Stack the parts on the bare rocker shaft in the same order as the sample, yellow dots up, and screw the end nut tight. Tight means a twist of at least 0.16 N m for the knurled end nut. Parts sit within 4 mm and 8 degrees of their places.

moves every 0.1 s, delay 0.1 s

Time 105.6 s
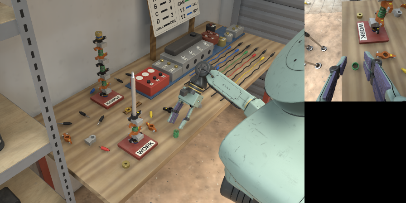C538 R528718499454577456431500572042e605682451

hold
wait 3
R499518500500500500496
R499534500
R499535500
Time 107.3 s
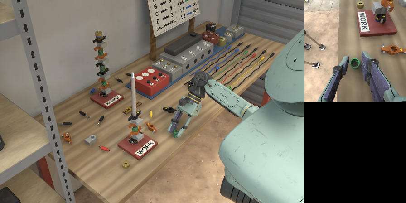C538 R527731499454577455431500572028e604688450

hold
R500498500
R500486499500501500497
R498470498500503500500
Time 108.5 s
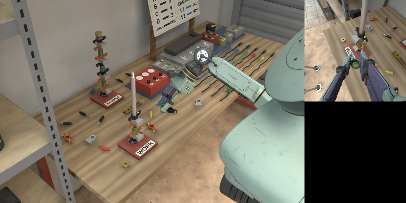C538 R511686490439577481470500595021e614671448

R481439495500518500500
R481437496500517500500
R480436498500514500500
R477439499499510501500
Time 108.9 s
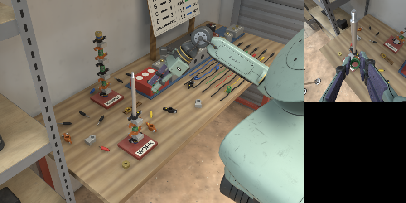C538 R503661488437577497495500600021e613653448

R469444499
R463452497
R463468494
R470485494501501501500
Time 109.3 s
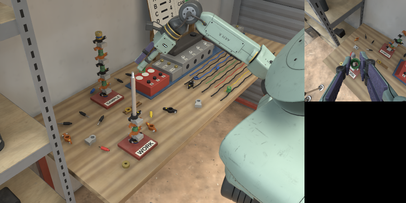C538 R490639488436577500501501600021e602637452

R482496496
hold
hold
R501500501
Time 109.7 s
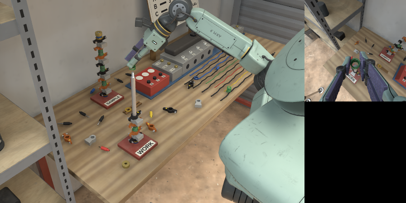C538 R484637486436577501502500600021e596633453

R500502501
R500512501
R500523501
R501527501
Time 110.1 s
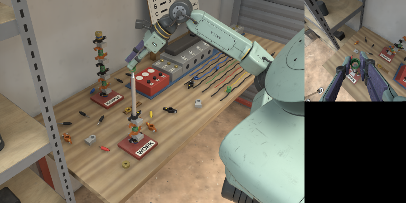C538 R484640486436577501502500600021e596634453

R501527500
R500539500
R500554500
R500561500
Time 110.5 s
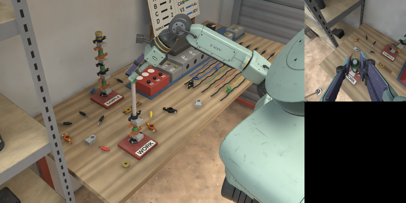C538 R484654486436577501502500600021e600641454

R501560500
R501561500
R500558500
R500544500
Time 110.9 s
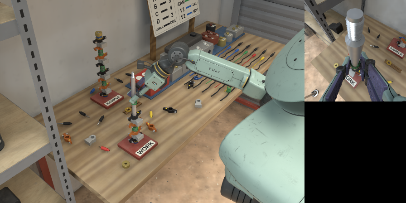C538 R484679486435576501502500600021e604654454

R500525500
R501511500500500500500
hold
hold
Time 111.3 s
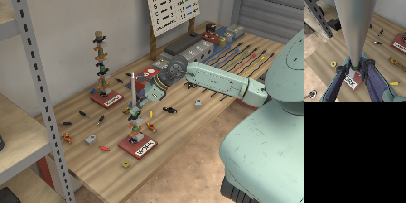C538 R484689486435576501502500600021e606661454

hold
R500499500500500500521
hold
R500500500
hold
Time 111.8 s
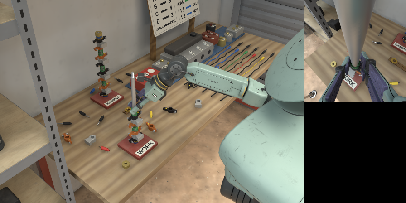C538 R484689486435576501502500600027e606661453

hold
hold
R504494500
R511485500
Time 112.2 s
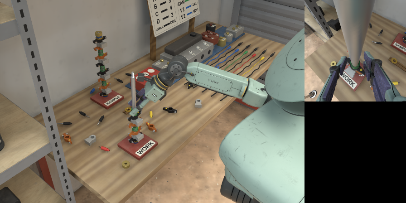C538 R484689486435576501502500600042e606661453

R524482503500499500500
R538489509500497500500
R543502523501495500500
R534515538501493500500
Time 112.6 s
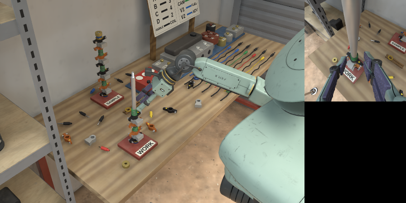C538 R493684488435576500500500600042e612660450

R525525549501491500500
R520529551501490500500
R522531551502491500500
R523532548502493500500
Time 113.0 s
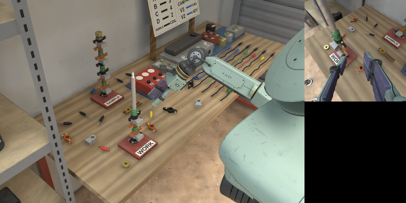C538 R505692506435576494488498599042e610668451

R524533547502494500500
R525534548502495500500
R525535547502497499500
R523537545503498499500
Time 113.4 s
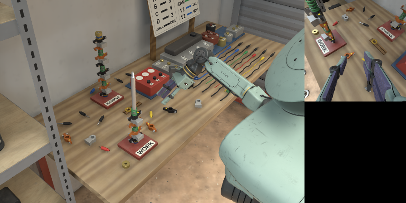C538 R515705525435575489479496598042e601673455

R519536538
R513532527502500499500
R506521515502500499500
R502511507
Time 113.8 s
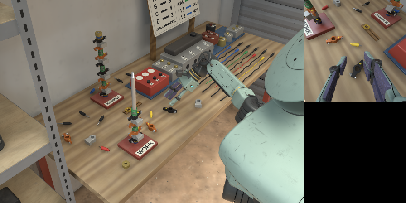C538 R523719540436576488476494597042e588675460

hold
hold
hold
R500513500
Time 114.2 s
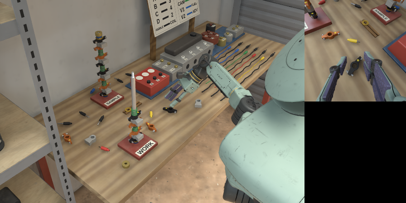C538 R524722542436576490476493597042e586675461

R500525501500501499500
R500527500
R499518500
R500509500
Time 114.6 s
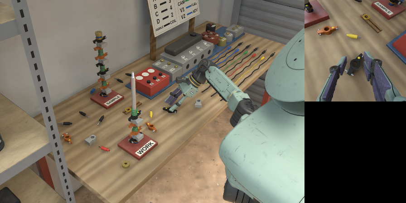C538 R524729542437577490477494597042e585678460

R500504500
hold
hold
R500500500501500500482
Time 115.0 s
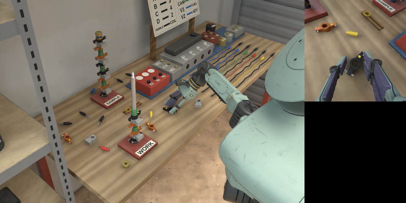C538 R524732542437577490477493597042e584680460

hold
R500500500500500500500
hold
hold
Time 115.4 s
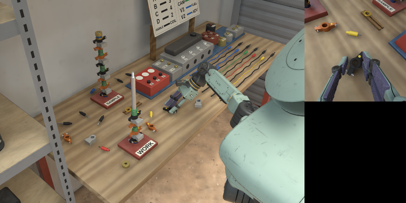C538 R524732542437577491477493597032e585680460

R500500500500500500494
hold
hold
R500497500
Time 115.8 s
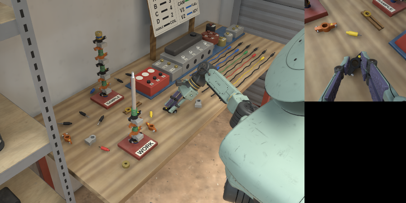C538 R524732542437577490477493597027e585680460

R500485500500501500500
R498470499500503500500
R492455493500508500500
R484445487500513499500
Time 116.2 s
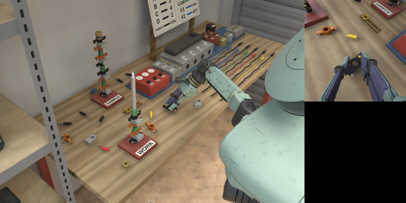C538 R523726542437577492479493597027e587678460

R478440482500516499500
R476439480500518498500
R475440480500519498500
R474440480500520498500
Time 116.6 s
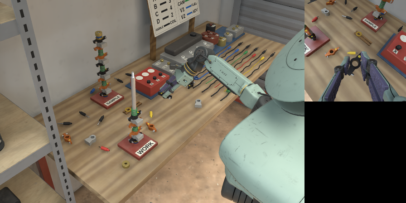C538 R516703535439579506500493600027e601669456

R474442480499520498500
R475443479499521498500
R475443479498523498500
R477444479498524498500
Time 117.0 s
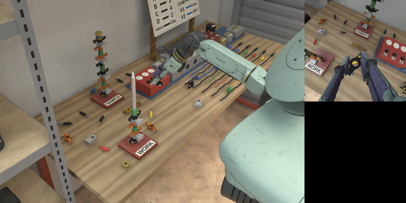C538 R505679527446581523529492596027e603651454

R477444477498525498500
R479448475499526498500e478457495
R479451472499527499500e473473501
R481456470500528500500e470487506
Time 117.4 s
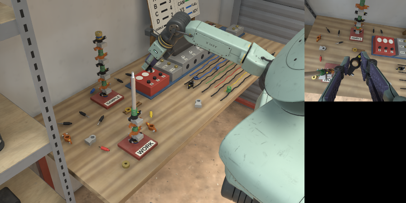C538 R496656518459583538560493580027e597630452

R483462465501528501500e469491507
R483467457503528502500e467491506
R485477451505527503500e471484500
R486487449506525503500e474476494
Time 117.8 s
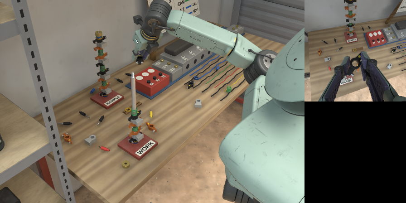C538 R488640503476582552586493551027e585625454

R490497461505520502500e479478493
R493503474503515501500
R498505489501508500500
hold
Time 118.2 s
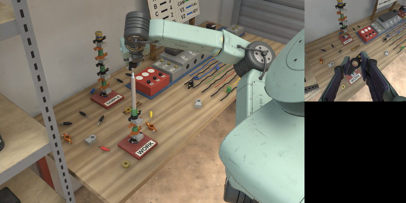C538 R484637487490577564597493523027e576617452

hold
hold
R499512500
R499524500500501500500
